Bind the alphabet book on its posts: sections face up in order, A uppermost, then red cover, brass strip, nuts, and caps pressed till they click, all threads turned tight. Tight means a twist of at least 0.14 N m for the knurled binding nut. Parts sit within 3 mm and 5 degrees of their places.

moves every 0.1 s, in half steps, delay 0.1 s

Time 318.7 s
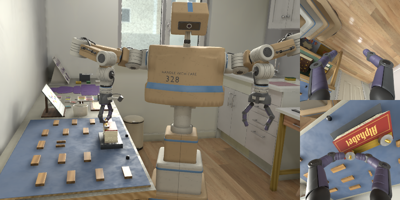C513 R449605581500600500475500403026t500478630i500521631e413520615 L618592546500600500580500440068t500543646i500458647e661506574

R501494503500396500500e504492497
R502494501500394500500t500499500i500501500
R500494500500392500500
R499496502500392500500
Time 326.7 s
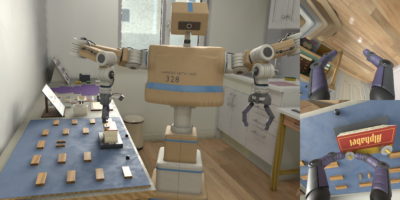C513 R449606581500600500498500400023t500480629i500520631e413520615 L618592546500600500580500440068t500543646i500458647e661506574

hold
Rt500498501i500503500
hold
R502488501t500504500i500497499e503488499
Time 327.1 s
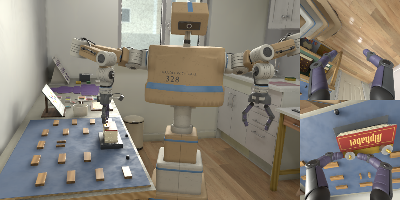C513 R449606581500600500498500400032t500475630i500524631e413520615 L618592546500600500580500440068t500543646i500458647e661506574

R502474501t500507498i500492497e506474501
R510462489t500503499i500497499e514464489
R525454465t500505498i500493497
R539462437500498500500t500499500i500499500
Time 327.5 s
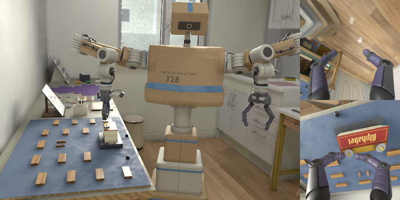C513 R451600578500600500498500400021t500481629i500519629e416514612 L618592546500600500580500440068t500543646i500458647e661506574

R549482417t500502499i500494498
R555502411500498500500t500497502i500503503
R555516411498498499500i500504502
R553528415
